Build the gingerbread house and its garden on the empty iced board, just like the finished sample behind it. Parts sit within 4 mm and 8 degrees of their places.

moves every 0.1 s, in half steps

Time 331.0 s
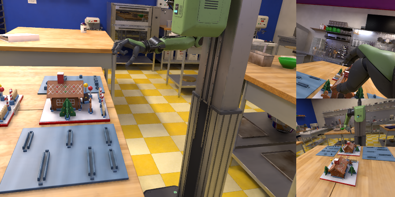C522 R473564518454562437429431484060t515509624i523584626m507584626r490541565e569545598

hold
hold
hold
hold
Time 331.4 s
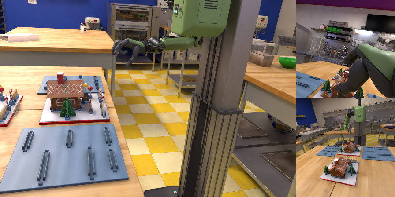C522 R473564518454562437429431484060t515509624i523584626m507584626r490541565e569545598

done
